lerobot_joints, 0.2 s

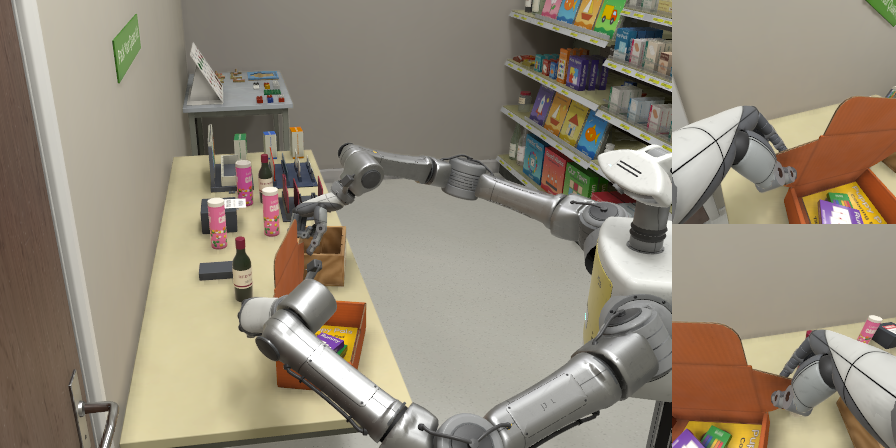R joints 83 51 -55 74 -103 61 -117, 780 -92 194, 9 53 -84, 98 -18 -1, 10, tips 15 32 135, 16 69 135, 7 47 80, -11 43 72. L joints 58 55 -25 74 -93 63 -142, 759 223 185, 5 -71 -71, -100 -7 0, 10, tips 15 -32 134, 16 -69 135, 7 -47 80, -11 -44 71. Torso joints 537. Base. Camera 373 1322 907, 21 -89 -41, -98 -22 -1
{"right_j1.pos": 82.5, "right_j2.pos": 51.4, "right_j3.pos": -54.9, "right_j4.pos": 74.3, "right_j5.pos": -103.1, "right_j6.pos": 60.7, "right_j7.pos": -117.3, "right_grip.pos": 10, "right_thumb_x.pos": 15.5, "right_thumb_y.pos": 31.9, "right_thumb_z.pos": 134.5, "right_index_x.pos": 16.3, "right_index_y.pos": 68.9, "right_index_z.pos": 135.2, "right_middle_x.pos": 7.0, "right_middle_y.pos": 47.1, "right_middle_z.pos": 80.3, "right_ring_x.pos": -10.7, "right_ring_y.pos": 43.1, "right_ring_z.pos": 71.7, "left_j1.pos": 58.4, "left_j2.pos": 55.5, "left_j3.pos": -24.9, "left_j4.pos": 73.9, "left_j5.pos": -93.4, "left_j6.pos": 63.0, "left_j7.pos": -142.0, "left_grip.pos": 10, "left_thumb_x.pos": 15.5, "left_thumb_y.pos": -32.0, "left_thumb_z.pos": 134.4, "left_index_x.pos": 16.4, "left_index_y.pos": -69.2, "left_index_z.pos": 135.4, "left_middle_x.pos": 7.0, "left_middle_y.pos": -47.1, "left_middle_z.pos": 80.4, "left_ring_x.pos": -11.1, "left_ring_y.pos": -43.7, "left_ring_z.pos": 71.3, "t1.pos": 537.2, "forward.pos": 0.0, "left.pos": 0.0, "turn_left.pos": 0.0}

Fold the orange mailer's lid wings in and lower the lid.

{"right_j1.pos": 82.2, "right_j2.pos": 51.5, "right_j3.pos": -54.9, "right_j4.pos": 74.6, "right_j5.pos": -103.5, "right_j6.pos": 60.1, "right_j7.pos": -117.0, "right_grip.pos": 3, "right_thumb_x.pos": 16.5, "right_thumb_y.pos": 37.9, "right_thumb_z.pos": 134.5, "right_index_x.pos": 17.3, "right_index_y.pos": 64.9, "right_index_z.pos": 135.2, "right_middle_x.pos": 6.6, "right_middle_y.pos": 47.0, "right_middle_z.pos": 80.2, "right_ring_x.pos": -10.7, "right_ring_y.pos": 43.0, "right_ring_z.pos": 71.8, "left_j1.pos": 58.0, "left_j2.pos": 55.6, "left_j3.pos": -24.8, "left_j4.pos": 74.3, "left_j5.pos": -93.5, "left_j6.pos": 62.6, "left_j7.pos": -142.1, "left_grip.pos": 3, "left_thumb_x.pos": 16.5, "left_thumb_y.pos": -38.0, "left_thumb_z.pos": 134.4, "left_index_x.pos": 16.4, "left_index_y.pos": -64.2, "left_index_z.pos": 135.4, "left_middle_x.pos": 6.0, "left_middle_y.pos": -47.2, "left_middle_z.pos": 79.9, "left_ring_x.pos": -11.1, "left_ring_y.pos": -43.7, "left_ring_z.pos": 71.4, "t1.pos": 537.2, "forward.pos": -0.1, "left.pos": 0.1, "turn_left.pos": 0.0}
